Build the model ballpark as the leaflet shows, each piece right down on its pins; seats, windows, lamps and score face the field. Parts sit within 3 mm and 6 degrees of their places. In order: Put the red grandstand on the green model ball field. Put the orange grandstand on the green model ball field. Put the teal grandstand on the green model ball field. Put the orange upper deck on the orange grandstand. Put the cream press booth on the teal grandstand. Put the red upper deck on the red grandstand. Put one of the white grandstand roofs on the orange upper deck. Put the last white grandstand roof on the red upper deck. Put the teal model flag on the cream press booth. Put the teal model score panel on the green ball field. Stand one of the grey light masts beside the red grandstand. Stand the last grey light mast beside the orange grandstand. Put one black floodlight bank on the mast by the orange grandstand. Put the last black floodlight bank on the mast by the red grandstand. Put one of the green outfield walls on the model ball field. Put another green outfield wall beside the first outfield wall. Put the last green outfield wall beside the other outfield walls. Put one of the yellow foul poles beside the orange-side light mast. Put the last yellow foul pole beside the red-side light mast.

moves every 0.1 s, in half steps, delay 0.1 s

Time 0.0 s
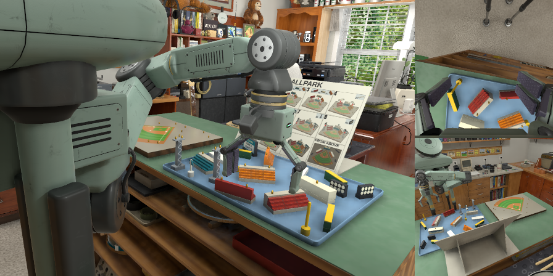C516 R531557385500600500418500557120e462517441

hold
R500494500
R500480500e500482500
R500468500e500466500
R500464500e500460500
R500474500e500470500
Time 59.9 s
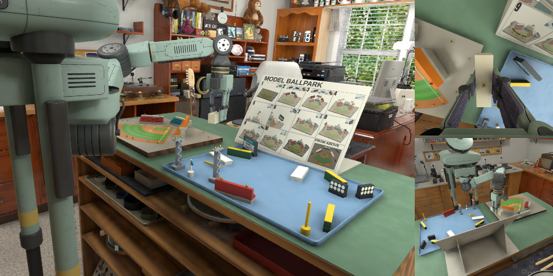C516 R513553527500600499591499459027e427509506

R447486583502446500500
R447486583502446500500
R448486581500448500500
R445486584500446502500
R445486584502446502500
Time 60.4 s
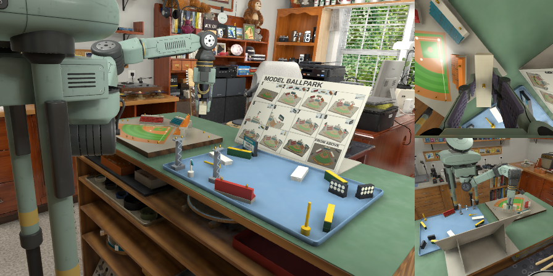C516 R499550549500600499600500507027e422508505

R445490584502446502500
R447498583502446500500
R452516578502450500500
R455538573502454502500
R465554555500466502500
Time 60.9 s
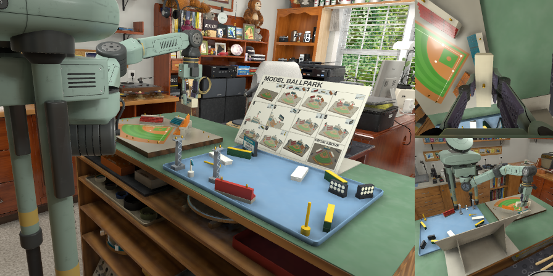C516 R484549571500600499585500553027e426509506

R482558531500482500500
R494544511502492500500
R498522502
hold
hold
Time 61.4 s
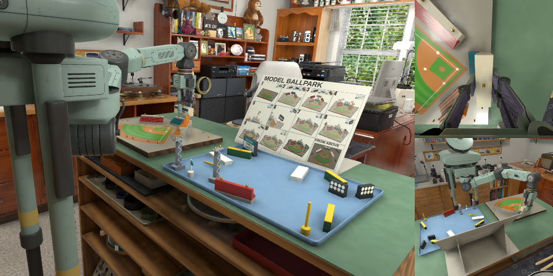C516 R479560579500600500574500567027e425515509

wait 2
R502500500
R502504498
R502508498
R502510498
R500510500
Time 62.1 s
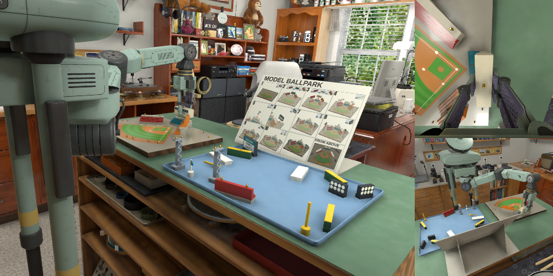C516 R480562579500600500574500567027e425515509

R500510500
R498510500
R500510498
R500512500
R500506500
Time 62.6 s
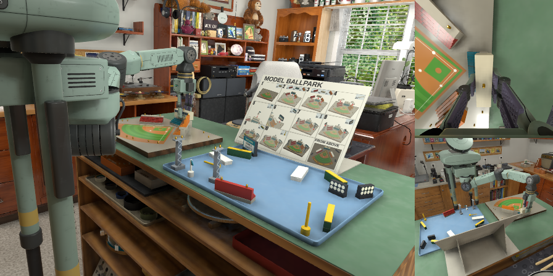C516 R480565579500600500574500567027e424516509

R500502500
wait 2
R500502500500500500540
R500502500500500500540
R500502500500500500540
R500500500500500500540
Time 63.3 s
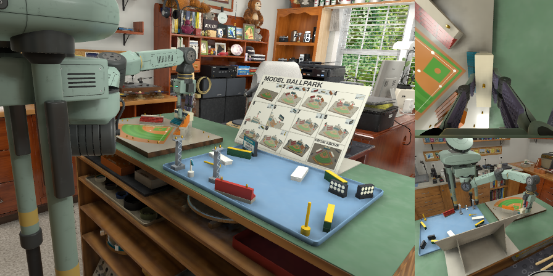C516 R480565579500600500574500567032e423517509

R500500500500500500540
R500500500500500500540
R500500500500500500540
R500500500500500500540
R500500500500500500540
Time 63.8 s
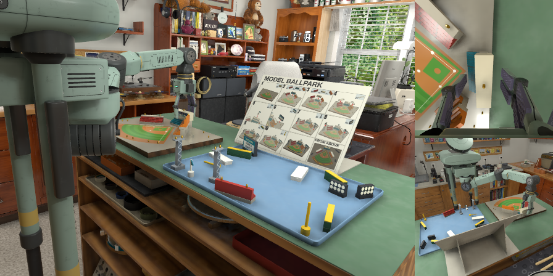C516 R480565579500600500574500567078e423517509

R500500500500500500534
hold
hold
hold
hold
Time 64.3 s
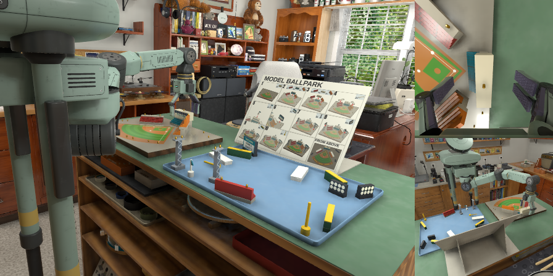C516 R480565579500600500574500567116e423517509

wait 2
R500488500
R500470500
R501438496500502500500
R504406489
R512406461500510500500
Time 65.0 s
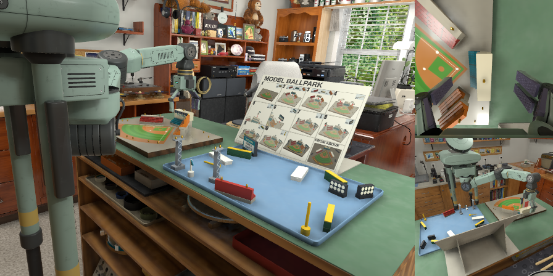C516 R480559578500600500575500567116e425514508

R523436419500520500500
R530470387500526502500
R534492374498528500500e439494483
R536502367498530500500e447510491
R533508372498530500500
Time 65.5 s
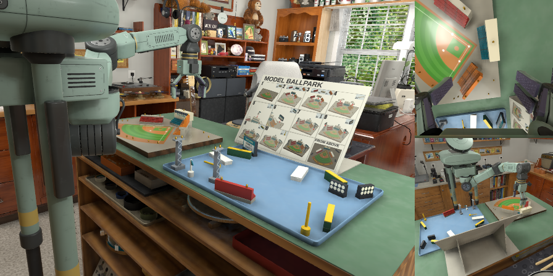C516 R487544554500600501586499551116e414506502

R537508369498532500500
R537508369496530501500e484516503
R537508369496530501500e494524511
R537508369496530499500e504514509
R535506369498530498500e513498503
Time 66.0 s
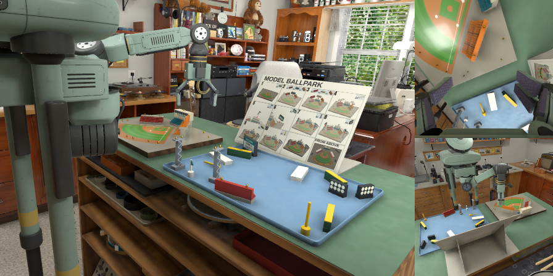C516 R495546523500600501596500528116e410507502

R537506369498530500500
R538508367498532500500
R537508369496532501500e546504514
R535508369496530499500e563520525
R535508371498530498500e572510519
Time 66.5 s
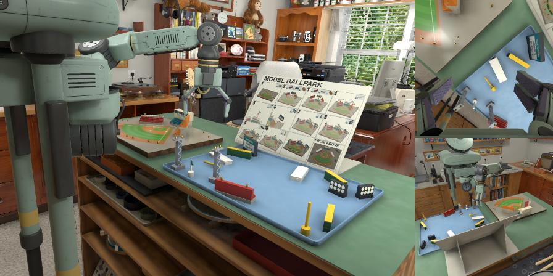C516 R504547489500600501600500500116e417505503

R537508369498530500500e584498510
R538506365498530500500e603508510
R537506369498530500500e607504503
R537508371498532498500e617502493
R535510371498530498500e626508485
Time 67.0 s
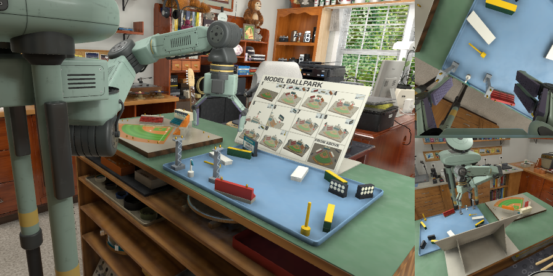C516 R513549456500600501596501474116e441506505

R534520374498528500500e625508474
R531542382498528500500e629530474
R528570404498522498500e607542476
R518582433498516498500e574540484
R509576467
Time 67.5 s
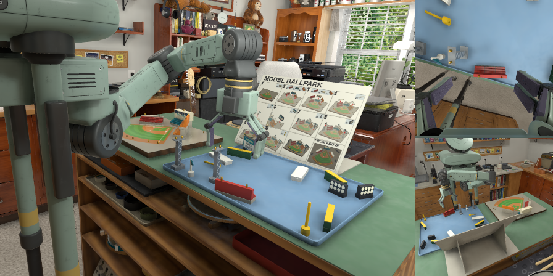C516 R522560423500600501586501449116e476512498

R502552491
R500526502
hold
hold
hold
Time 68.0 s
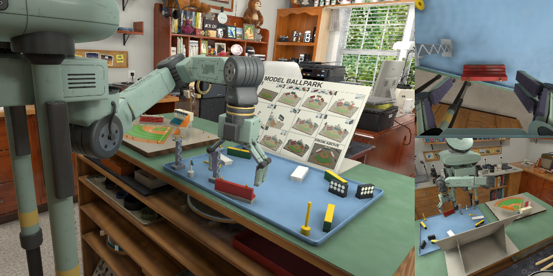C516 R523569421500600500585500448116e477515498

R500514502
R500528502
R498542502
R498546502
R500538502
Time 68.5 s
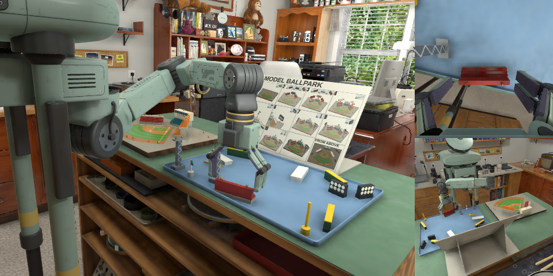C516 R522575421500600500585500448116e478518499

R500526500
R500514500
R500506500
hold
hold
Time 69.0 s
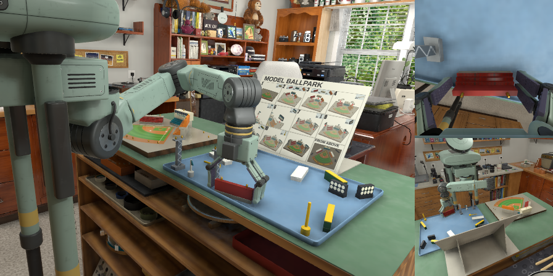C516 R523580421500600500585500448116e478519500

R500500500
hold
R500500500500500500478
hold
hold
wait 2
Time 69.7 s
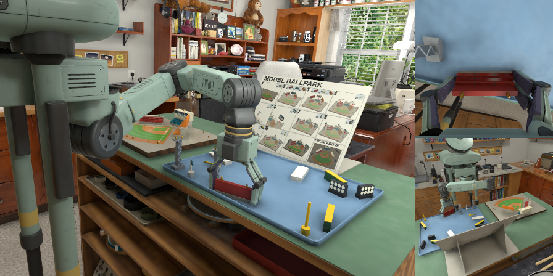C516 R523580421500600500585500448102e478519500

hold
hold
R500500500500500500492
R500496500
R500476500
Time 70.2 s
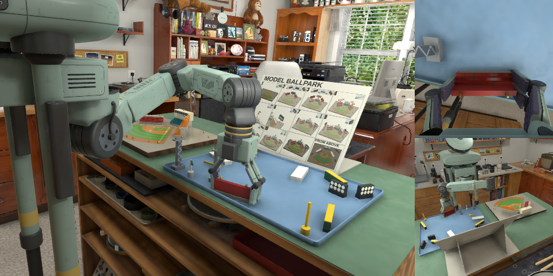C516 R523580421500600500585500448100e478519500

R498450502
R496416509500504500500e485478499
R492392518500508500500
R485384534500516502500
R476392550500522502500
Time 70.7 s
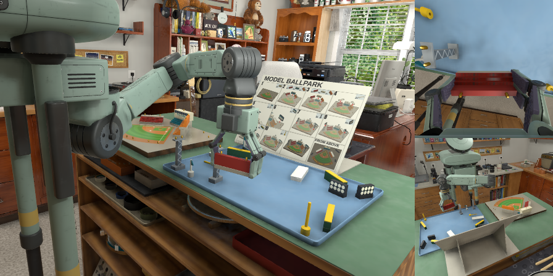C516 R521558425501600500582499443100e472513500

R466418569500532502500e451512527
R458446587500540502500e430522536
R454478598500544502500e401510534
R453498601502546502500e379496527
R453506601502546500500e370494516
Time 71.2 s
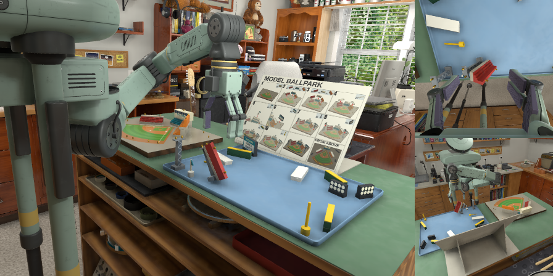C516 R512546445500600499560499420092e457515507

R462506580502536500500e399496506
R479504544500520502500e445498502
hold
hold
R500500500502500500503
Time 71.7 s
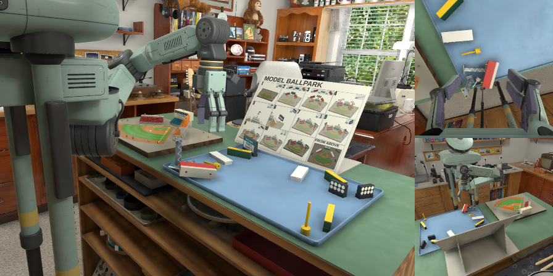C516 R505547458500600499542499409092e436515509

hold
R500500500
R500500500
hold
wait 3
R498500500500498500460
